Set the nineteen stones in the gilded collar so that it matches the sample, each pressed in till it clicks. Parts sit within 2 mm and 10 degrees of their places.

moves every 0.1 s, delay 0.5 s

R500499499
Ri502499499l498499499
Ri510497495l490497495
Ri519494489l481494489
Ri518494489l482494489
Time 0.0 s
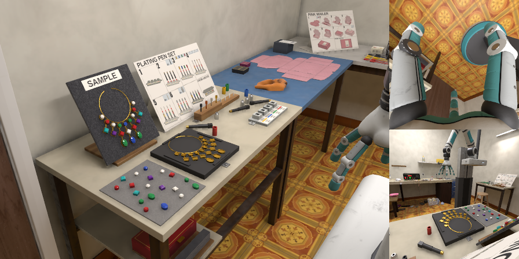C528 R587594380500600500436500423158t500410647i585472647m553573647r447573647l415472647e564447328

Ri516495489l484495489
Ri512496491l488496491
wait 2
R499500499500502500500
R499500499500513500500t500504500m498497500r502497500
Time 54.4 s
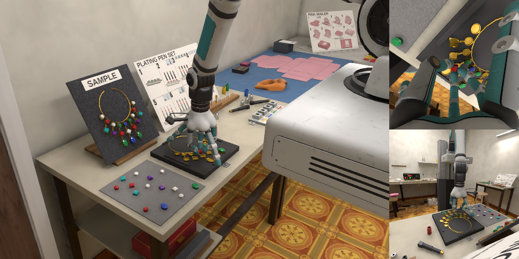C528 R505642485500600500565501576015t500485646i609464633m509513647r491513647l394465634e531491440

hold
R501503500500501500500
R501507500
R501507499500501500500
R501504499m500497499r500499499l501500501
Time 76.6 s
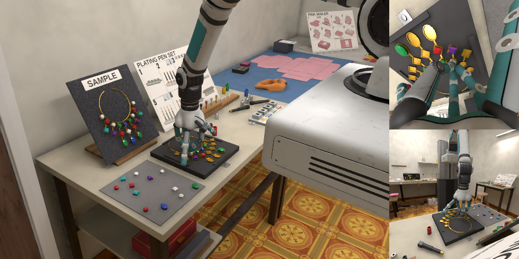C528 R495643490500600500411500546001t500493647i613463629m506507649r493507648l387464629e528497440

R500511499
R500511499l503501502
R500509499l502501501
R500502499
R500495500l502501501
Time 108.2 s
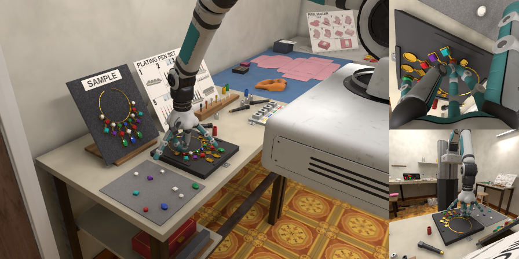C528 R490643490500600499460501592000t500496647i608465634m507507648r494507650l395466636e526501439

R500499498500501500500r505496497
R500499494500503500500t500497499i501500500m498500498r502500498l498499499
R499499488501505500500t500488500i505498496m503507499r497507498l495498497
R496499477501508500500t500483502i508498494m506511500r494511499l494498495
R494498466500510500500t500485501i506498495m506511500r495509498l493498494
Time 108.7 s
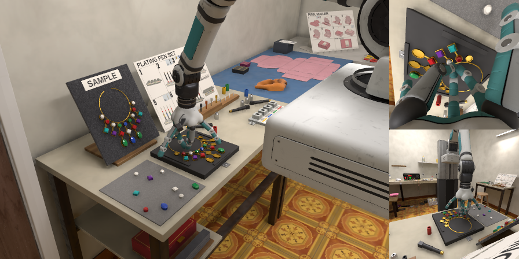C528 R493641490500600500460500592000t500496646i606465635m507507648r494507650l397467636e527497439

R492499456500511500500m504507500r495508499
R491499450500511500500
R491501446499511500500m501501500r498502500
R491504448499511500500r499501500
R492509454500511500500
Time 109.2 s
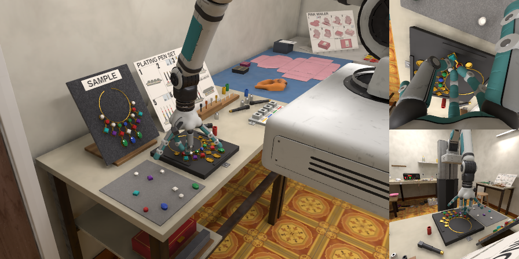C528 R492641482500600500470500595018t500483647i610464632m510514647r491513648l392465633e526494437

R494513462500510501500
R497515474499508501500
R499513487499507500500
R500507496
R501502499
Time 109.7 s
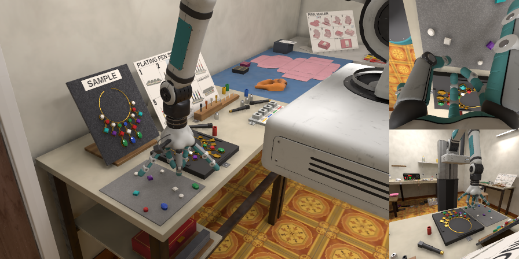C528 R486642455500600500490500600029t500477647i612464630m513518647r487518647l388464629e517487427

hold
hold
hold
hold
R501499501
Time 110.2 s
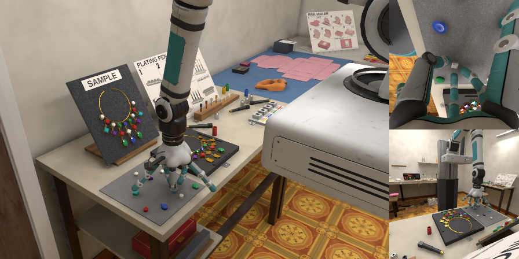C528 R484649446500600500503500600029t500477647i612464630m513518647r487518647l388464629e511490423

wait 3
R501504500t500504500m498497500r502497500
R501509500t500505500m497496500r503496500
R501508500t500505500m497495500r503496500
R502504500t500505500m497495500r503496500
Rt500505500m497496500r503496500
R502502499500501500500t500502499m498498499r501498499l501500501
Rt500502499i499500501m498497499r502498499l503501503
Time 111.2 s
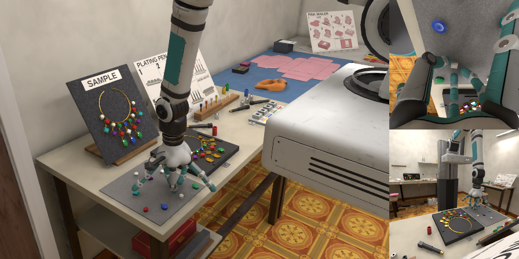C528 R484649446500600500502500600028t500478647i612464630m513518647r487518647l388464629e511491423

Rt500503499i498501502r502497499
Rl504501504
R502501498i498501502m498498499l504501503
R502496498
R503490499500499500500
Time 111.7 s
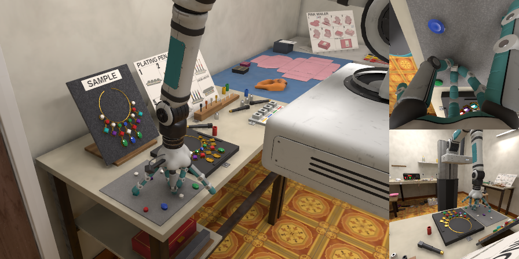C528 R484651446500600500503500600016t500485647i612464630m510513647r490513647l388464629e511493423

R505483505500495500500r502497498l501500501
R508480512500491500500
R513482522500487500500
R518486529500484500500
R521491533499483500500
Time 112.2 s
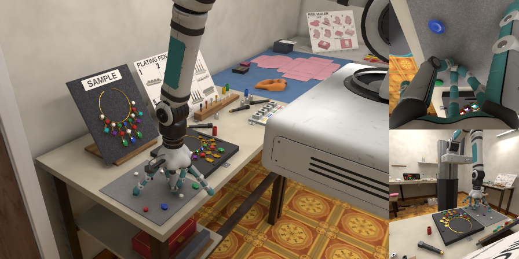C528 R484651446500600500503500600014t500485647i610465632m509512647r491513647l393465634e511492423

R522495534500482500500
R522498535500482500500
R521499535500483500500
R522499535500483500500
R522499534501482500500
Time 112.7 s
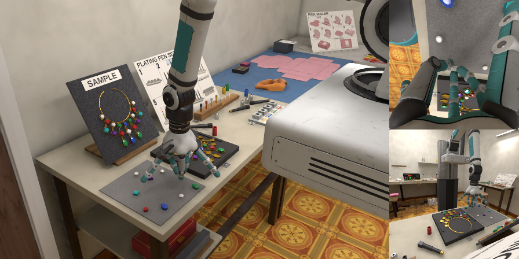C528 R490642455500600500484500599014t500485647i609465633m509512647r491512647l394465635e517485427

R521499533501482500500
R519499532501483500500
R517501527500483499500
R513502521500483499500
R509504514501486500500
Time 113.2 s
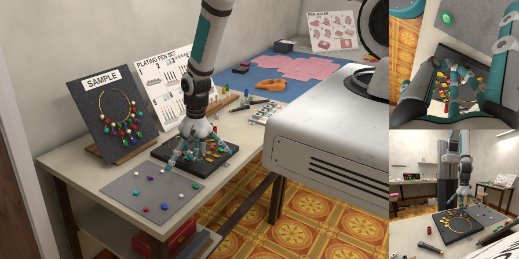C528 R501641474500600499452500588014t500485647i609465633m509512647r491512647l394465635e528488436

R505504508501489500500
R503502503500494500500
hold
hold
hold
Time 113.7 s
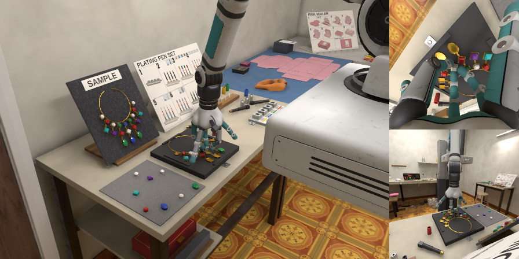C528 R511642490500600499426500567014t500485647i609465633m509512647r491512647l394465635e536492443

hold
Rt500503498m499499500r501497499
R500500499
R500500498
hold
hold
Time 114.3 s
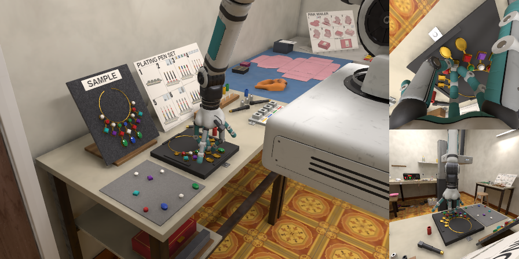C528 R512643492500600500420500559014t500485647i609465633m509512647r491512647l394465635e537494444

hold
R500503500500502500500
R499506500500504500500
R500506500
R500504500501501500500
R501502499
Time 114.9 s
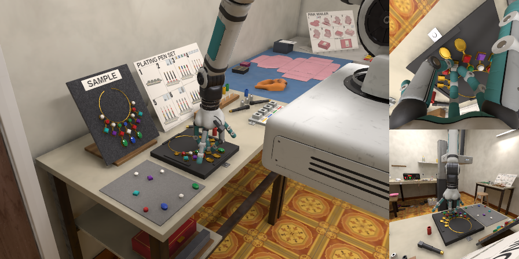C528 R512643492500600500420500560014t500486646i609465633m509512648r491513647l394465635e537494444

hold
hold
R500500500500502500500t500501499r501499499
R500500500500503500500t500501500m499500500r500500501
R501498499t500499500m500501500r500501500
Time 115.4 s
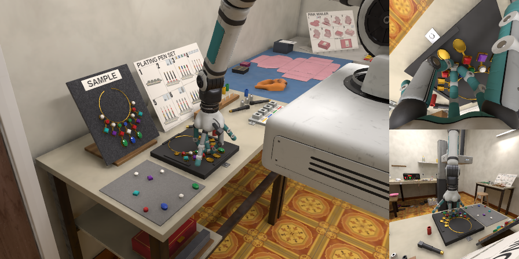C528 R512646492500600500422500562014t500485647i609465633m509512647r491512647l394465635e536497444

R501496499m501501500r499501500
R501492500t500499500m501501500
R501489500t500499500m501502500r499501500
R501491500t500497500m502503500r498503500
Ri502499498l497499497
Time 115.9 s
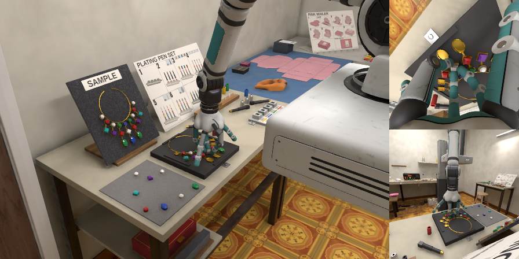C528 R512646492500600500424500565015t500484647i609465633m509512647r490512647l394465635e536497444

Rl495499496
Ri503499497r500501500l494498495
R500499499500501500500t500503499i503499497m498497499r502498499l495499496
R500498500500506500500t500506499m496495499r504495499
R499498501500511500500t500505500
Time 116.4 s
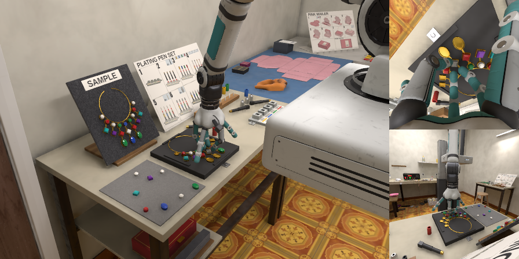C528 R512643492500600500424500565020t500482647i609465633m510514647r489514647l394465635e537494444

R499499501500513501500t500504500m497496500r503496500
R500500500500514501500t500504500m497496500r503496500
R500500501500514500500t500505500m497496500r503496500
R500500501500514500500t500505500m497495500r503496500
R500499500500514500500t500505500m495494501r504496500
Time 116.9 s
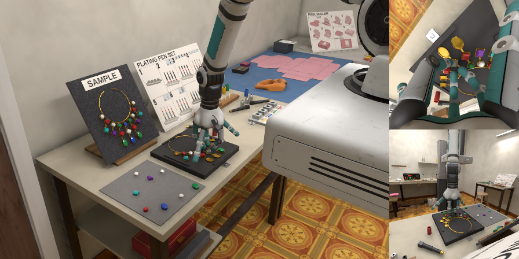C528 R512643493500600500428500569015t500485646i610464632m509512647r490513646l388464630e536494444

R501500499500512500500t500505500r505495502
R501503499500507500500t500502499m495496499r505496500
R501506499500503500500t500503498i500500499m494494497r505496495l502500502
R500508500t500504498i499500501m494494497r505496495l503501503
R500510500t500503499l504501503
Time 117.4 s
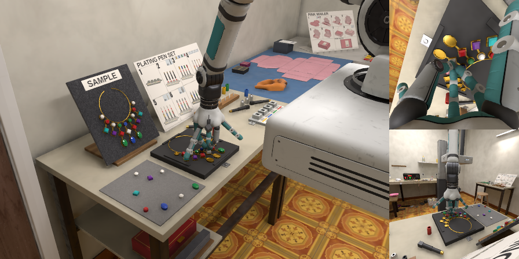C528 R511643493500600500449500586003t500491647i610464632m507507648r493508647l388464630e536494444

R501510500i499500500
Rl502501501
R501502499l504501503
R501495500i497501503
R501490503
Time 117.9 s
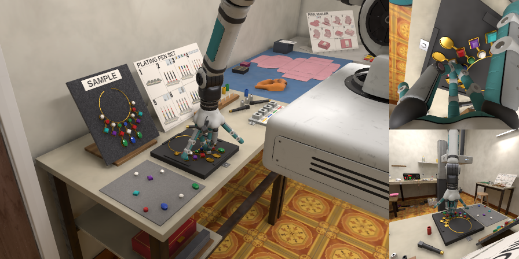C528 R511644493500600500457500590000t500495646i608465634m506505650r493506649l389464631e536496444

R501488507l502501502
R501492504i501500499
hold
hold
R497499497500503500500i504499497
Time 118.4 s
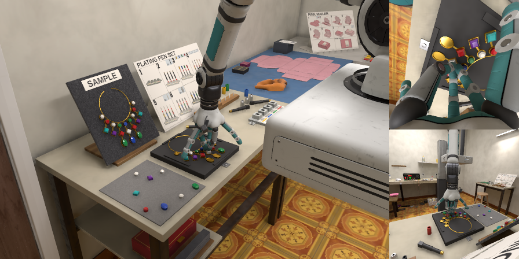C528 R511643494500600500457500590000t500494647i607465635m506505651r493506649l395466636e536495444

R492499494500507500500t500498499m497499498r503500498l498499498
R485499488500511500500t500489501i507498494m503507499r496509501l494498495
R478499483500513500500t500486501i506498494m507513497r494512500l491497493
R471499477500513500500t500487500i504499496r496509498
R466499473500514500500i504499496m506510498r496507498
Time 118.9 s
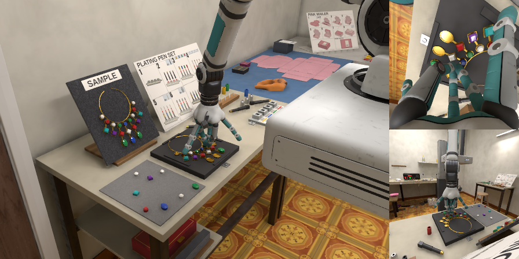C528 R511641495500600500457500590000t500494647i604466637m506505651r493506649l396466637e537494444

R462499471500514500500i504499496
R461499471500514501500i504498496l498499498
R462499470500514501500
R462499470500514500500
R462502471500513500500i504499496l499500499
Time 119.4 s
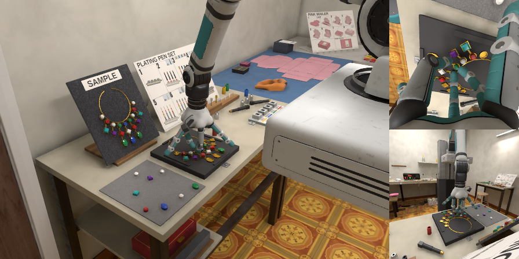C528 R499641486500600500478500598022t500480647i608465633m511515647r489515647l388464630e531493440

R463505472500513501500
R469510476500514501500
R476513481500514501500i502499498
R486513488500511500500
R494511494500508500500
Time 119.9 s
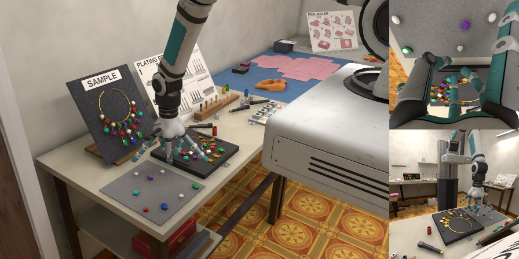C528 R478641471501600500505500600029t500478646i610464632m513518647r487518647l387463629e518493430

R499506498500505501500i504499496
hold
hold
R501499500
hold
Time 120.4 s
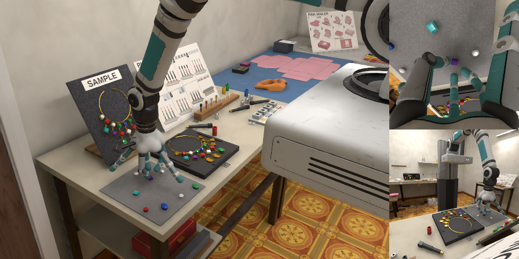C528 R464647460501600501529499596029t500478646i610464632m513518647r487518647l389464631e509500423

hold
hold
R502499501
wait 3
R501504500t500503500i503499497m498497500r502497500
R501509500500499500500t500504500m497496500r503496500
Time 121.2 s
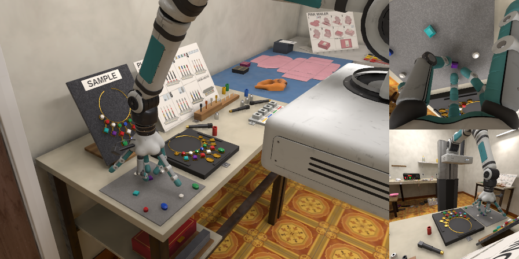C528 R464648460500600500531500595029t500478646i610464632m513518647r487518647l389464631e508501423

R501508499t500504500m497496500r503496500
R501504499t500504501i502499498m497495500r503495500
R501502500t500504500m497495500r503496500
Rm498497500r502498500
R501502499499500500500t500503498i501500499m498497498r503497498l500500499
Rt500502499i499500501m498497498r503498498l501500501
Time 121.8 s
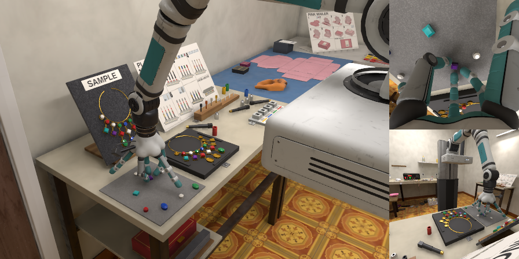C528 R464651460500600500531500595024t500480646i611464631m512517647r488517647l389464631e508503423

R502502498i499501501l501500501
R502501498i499500501
R502495498t500502499
R502489499l501500501
R505483504500496500500
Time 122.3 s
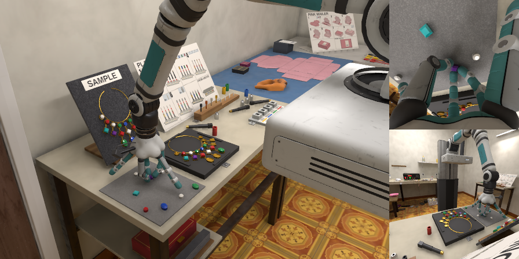C528 R464651461500600501531499595015t500485646i611464631m509513647r490512647l389464631e508504423

R512480509500491500500
R520482516500486500500
R526486521500483500500
R529491525499483500500
R531494526500483500500i499501501m498499499r501498499
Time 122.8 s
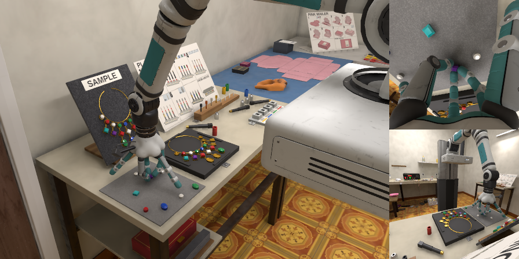C528 R464649460500600500530500595014t500485646i609464632m509512647r490512646l390464632e508502423

R532498526500482500500
R531499526500482500500
R531499527500482500500
R531499526500483500500
R531499526500483500500
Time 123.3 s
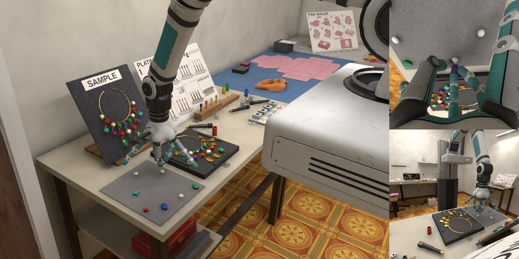C528 R474642470500600500505500600014t500485646i609464632m509512647r490512646l391464633e515495428

R531499526501482499500
R531499526501482499500
R531499526500483500500
R530499525500483500500
R528500523501482500500
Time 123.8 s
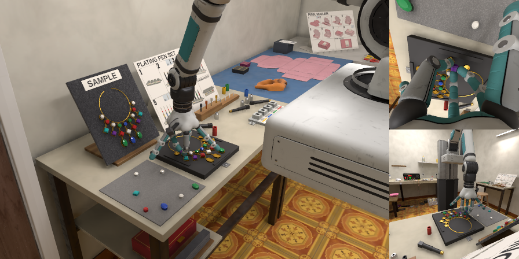C528 R491641484499600499472500596014t500485646i608465634m509512647r490512646l391464633e526494437

R524501519501482500500
R519502516500483500500
R513503511500486500500
R508504506501489500500
R503503501501494499500t500503499m500498500
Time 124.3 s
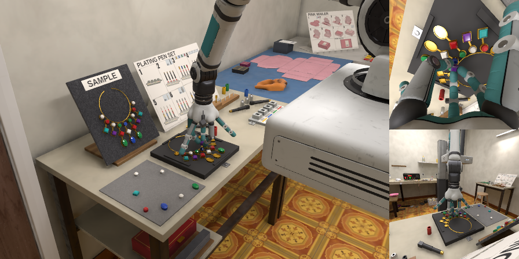C528 R508641499500600499441500581014t500485646i608465633m509512647r490512646l391464633e536497444

hold
R500498499500500500500
hold
hold
hold
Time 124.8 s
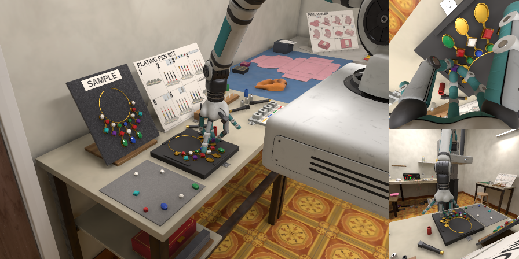C528 R517643506499600500421500561014t500485646i608465633m509512647r490512646l391464633e542500448

Rm498499499
R499499499
hold
hold
hold
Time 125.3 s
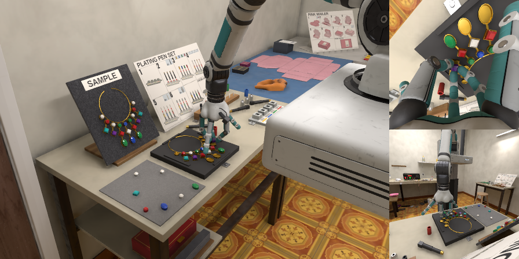C528 R517643506500600500420500559014t500486646i608465633m510512647r490512646l391464633e542501448

R500503499
R500507498
R500507498
R501505499
hold
R500500499
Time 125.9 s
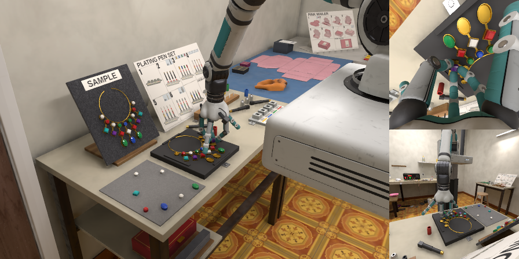C528 R517643506500600500420500559014t500486646i608465633m509512647r490512646l391464633e542501448

R500500499
hold
hold
R500499499500502500500t500501500r501499500
R501499499500503500500t500499500m500499500r500499500
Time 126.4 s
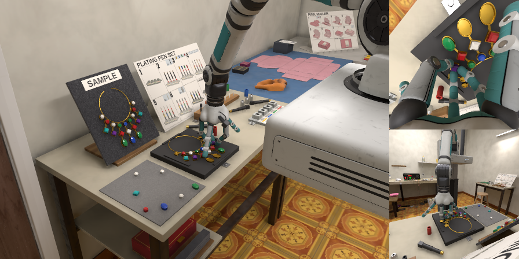C528 R517646506500600500420500559014t500486646i608465633m509512647r490512646l391464633e541503448

R501498499m500501500r500501500
R500495499m501501500r499501500
R500491500t500499500m501502500
R501489500t500498500r499501500
R501492499t500497500m502503500r499502500l499500500
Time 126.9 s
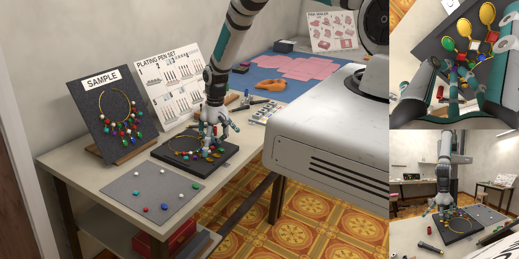C528 R517646506500600500420500560014t500485647i608465633m509512647r490512647l391464633e541504448

Ri502499498l498499498
Ri503499497m501501500r500502500l497499497
Ri504499496
Rt500502500i503499497m498498500r502499500l496499496
R500499501500502500500t500505500m496495500r504496500
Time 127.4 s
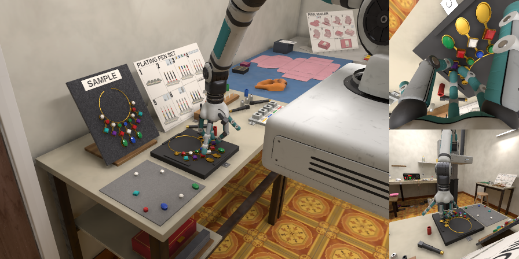C528 R517644506500600500421500562018t500484647i608465633m510514647r489513647l391464633e542501448

R499498502500504500500t500505500
R498499501500505500500t500505500m496495500r503495500
R499500500500505500500t500505500m496495499r503495499
R500500500500505500500t500505500m496495499r503495499
R500499500501505500500t500505500m496494501r504495500
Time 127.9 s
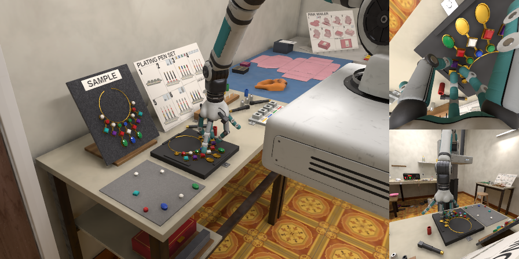C528 R517643506500600500421500562021t500482647i612464630m511515647r489515647l391464632e542500447

R500499500501505500500t500505500m495494502r504496501
R500499499500504500500t500505500r505495502
R500503499500503501500t500504498i499500501m494494498r505496497l498500498
R501507499t500504497i496501504r505496495l499500500
R501508499500500500500t500504498i495501504r505496496
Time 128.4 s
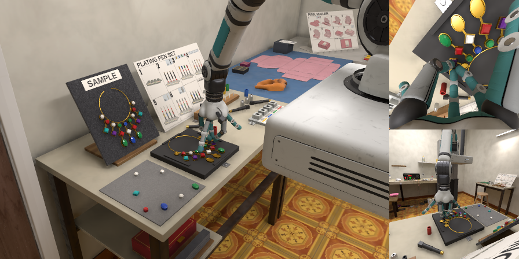C528 R516643507500600500427500568005t500490647i612464630m506508647r493509647l391464632e541501448

R500511499i495501504m493494496l500500499
R500511499i498501502r506495498l502501502
R500509499i497501502l505501504
R501503499
R501495499i499501501l502501501
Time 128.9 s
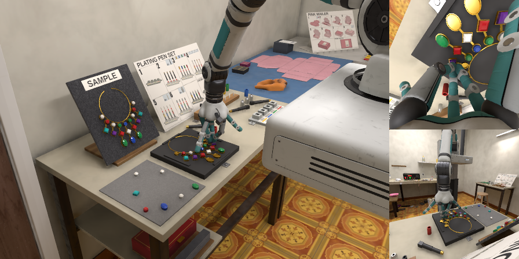C528 R516644507499600500432499573000t500495646i611464630m506505651r493506649l391465633e541502448

R500491502i499501501l501501501
R498489506m494495497r505496497
R499492504t500502498i500499500l499500500
R500496501i501499499l499499499
Rt500503498i502499499l499499499
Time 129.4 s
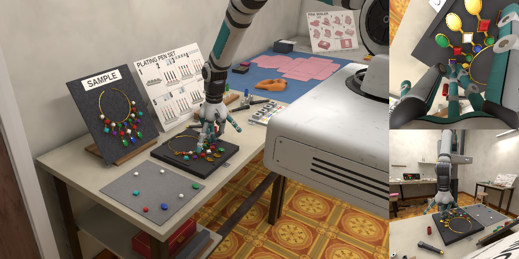C528 R516644507500600500431500573000t500496646i605466636m506506651r493506650l395466635e541503448

Rt500504498i500500499m494495497r506496497l498499498
R500499498i499500500
R499499495t500499499i501500499m497499498r503500497l494498495
R496499489t500490501i505499496m502506499r498507498l493498494
R493499480t500486500i507498495m506512496r495511498l493498494
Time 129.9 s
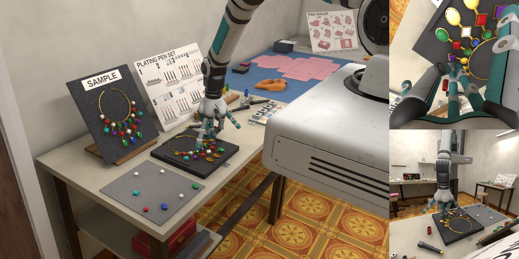C528 R515641509500600500431500573000t500494647i605466636m506505651r493505650l394466635e541501448

R490499470t500487500i506498495m506512497r494512500l496499496
R487499461m506510498r496508499l498499498
R484499454m503505500
R483499451l497499497
R483499451l498500498
